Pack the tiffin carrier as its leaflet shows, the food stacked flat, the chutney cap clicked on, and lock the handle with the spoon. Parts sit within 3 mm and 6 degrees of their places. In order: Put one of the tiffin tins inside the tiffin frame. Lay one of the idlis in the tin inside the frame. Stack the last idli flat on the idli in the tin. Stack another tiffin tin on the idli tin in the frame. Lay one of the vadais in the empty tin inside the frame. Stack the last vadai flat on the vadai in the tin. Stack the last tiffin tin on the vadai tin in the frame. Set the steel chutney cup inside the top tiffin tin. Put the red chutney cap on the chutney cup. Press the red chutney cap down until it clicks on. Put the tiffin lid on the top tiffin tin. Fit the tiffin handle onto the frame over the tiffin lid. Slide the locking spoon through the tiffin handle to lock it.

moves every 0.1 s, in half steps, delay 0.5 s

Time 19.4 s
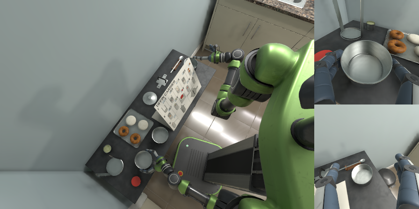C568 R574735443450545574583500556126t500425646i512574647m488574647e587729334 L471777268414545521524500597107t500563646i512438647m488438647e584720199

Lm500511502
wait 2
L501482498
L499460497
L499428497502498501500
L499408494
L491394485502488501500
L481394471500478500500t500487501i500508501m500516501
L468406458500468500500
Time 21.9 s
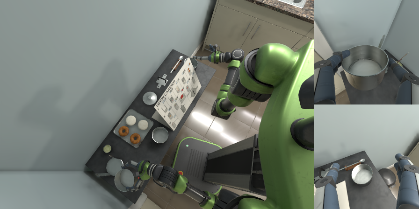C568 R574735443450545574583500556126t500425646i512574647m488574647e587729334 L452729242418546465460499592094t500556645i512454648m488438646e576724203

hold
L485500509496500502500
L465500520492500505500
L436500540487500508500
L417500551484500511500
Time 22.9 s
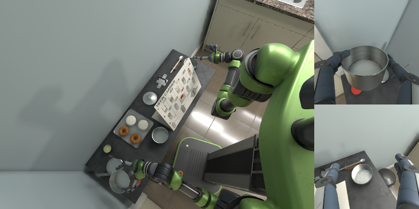C568 R574735443450545574583500556126t500425646i512574647m488574647e587729334 L442727246418540459457504590094t500556645i512454648m488438646e566727209

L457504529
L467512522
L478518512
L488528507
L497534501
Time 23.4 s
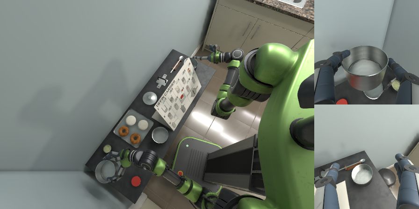C568 R574735444450545574583500556126t500425646i512574647m488574647e587729334 L426727257416531456456509589094t500556645i512454648m488438646e549730219

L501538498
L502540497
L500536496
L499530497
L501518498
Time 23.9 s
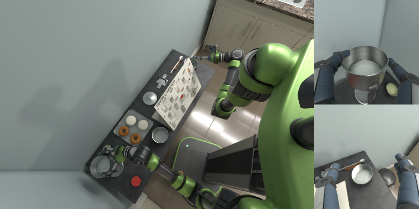C568 R574736444450545574583500556126t500425646i512574647m488574647e587729334 L420731261416530456457510590094t500557645i512454648m488438646e545730222

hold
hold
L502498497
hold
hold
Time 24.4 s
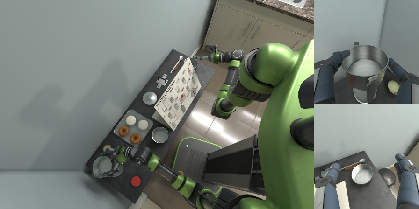C568 R574735444450545574583500556126t500425646i512574647m488574647e587729334 L420740261415530456457509590094t500557645i512454648m488438646e546730221

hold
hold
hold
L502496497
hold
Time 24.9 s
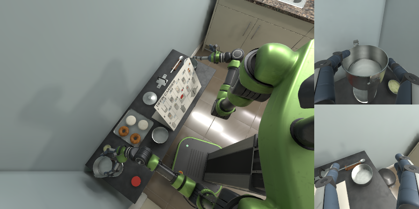C568 R574735444450545574583500556126t500425646i512574647m488574647e587729334 L420740261415530456457509590094t500557645i512454648m488438646e546730221

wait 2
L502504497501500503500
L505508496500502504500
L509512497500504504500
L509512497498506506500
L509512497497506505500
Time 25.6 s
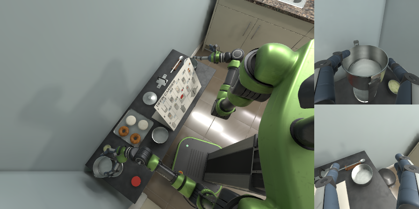C568 R574735444450545574583500556126t500425646i512574647m488574647e587729334 L420740261415530456457509590094t500557645i512454648m488438646e546730221

L509512497497504505500
L508510498498504506500
L507508497
hold
L504502498
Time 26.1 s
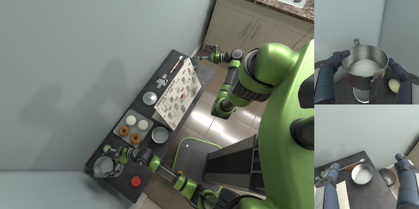C568 R574735444450545574583500556126t500425646i512574647m488574647e587729334 L421742261413527458459509591094t500557645i512454648m488438646e548730220

hold
hold
hold
hold
hold
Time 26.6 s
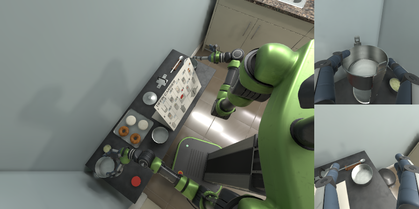C568 R574735443450545574583500556126t500425646i512574647m488574647e587729334 L422744261412525460460509591094t500557645i512454648m488438646e550730219

R502504497 L502502497
R501516498e500518500 L502516497e501518498
R501534498e500536500 L502536497e501536498
R501550498e500550500 L501552498e500550500
R501556498e500552500 L501556498e500552500
R501552498e500552500 L503552499e500552500
R502540497e502548501 L503538499e501548498
hold
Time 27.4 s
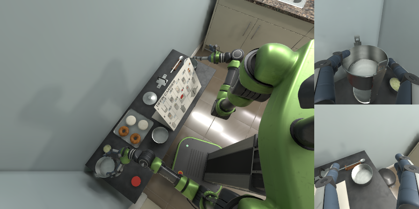C568 R574737443450545574583500556126t500425646i512574647m488574647e587731334 L422746261412525460460509591094t500557645i512454648m488438646e550732219

L501504498
hold
hold
hold
L501516498
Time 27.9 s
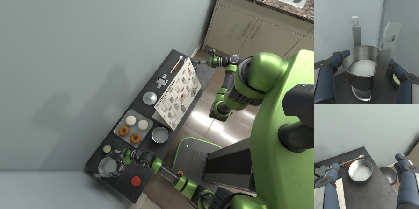C568 R574749443450545574583500556126t500425646i512574647m488574647e587742334 L422757261412525460460509591094t500557645i512454648m488438646e550742219

L501536498
L501558498497502501500
R501498498 L501566498
L503564499
L503554499500500500500
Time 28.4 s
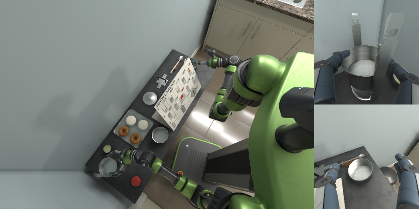C568 R574748443450545574583500556126t500425646i512574647m488574647e587742334 L422757261412525460460509591094t500557645i512454648m488438646e550743219

L503540499
L501530498
L501520498
L501514498
hold
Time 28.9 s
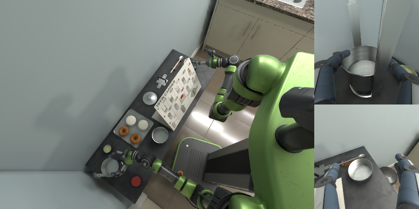C568 R574748443450545574583500556126t500425646i512574647m488574647e587742334 L422770261412524460461510592094t500557645i512454648m488438646e549743219

hold
hold
L509500501
L518498505
L526498507
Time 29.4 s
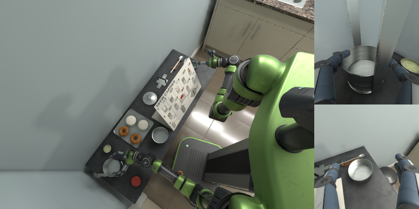C568 R574748443450545574583500556126t500425646i512574647m488574647e587742334 L422775261412524460461510592094t500557645i512454648m488438646e548743220

L529498507
L531498508
L531498508
L528498508
L522498507
hold
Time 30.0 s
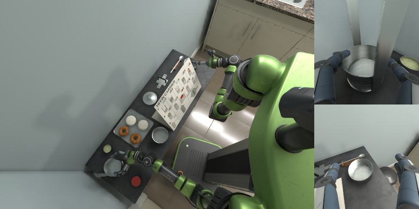C568 R574748443450545574583500556126t500425646i512574647m488574647e587742334 L425775262412524460461510592094t500556645i512454648m488438646e550743219

hold
hold
L501500498
hold
hold
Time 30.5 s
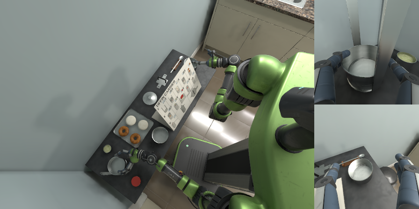C568 R574748443450545574583500556126t500425646i512574647m488574647e587742334 L430775264412524460461510592094t500556645i512454648m488438646e552742217

hold
Lt500494501m500510502
Lt500500501m500500501
Lt500502500i500498500m500499500
Lt500503500i500497500m500498500
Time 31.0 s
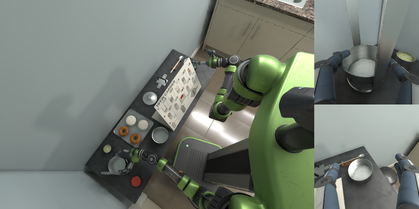C568 R574748443450545574583500556126t500425646i512574647m488574647e587742334 L430775264412524460461510592094t500557645i512454648m488438646e552742217

Lt500504500i500495500m500497500
Lt500507500i500487500m500493500
Lt500512500i500481500m500491500
Lt500511500i500483499
Li500487499m500498501
Li500493499m500502501
Li500497499
hold
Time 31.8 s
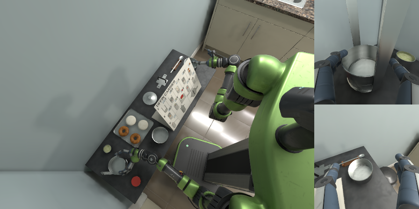C568 R574748443450545574583500556126t500425646i512574647m488574647e587742334 L430775264412524460461510592119t500569646i512437648m488427646e552742217

hold
L512490503
L525480509
L544462517
L555450521
L560440525
L556440524
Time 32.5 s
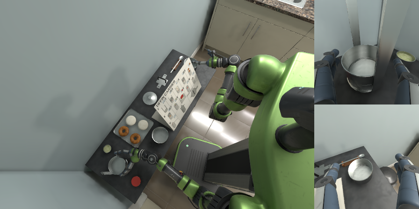C568 R574748443450545574583500556126t500425646i512574647m488574647e587742334 L430775264412524460461510592126t500573646i512429647m488428647e552742217

L548444522
L540454516
L528466511
L517478506
L509488501
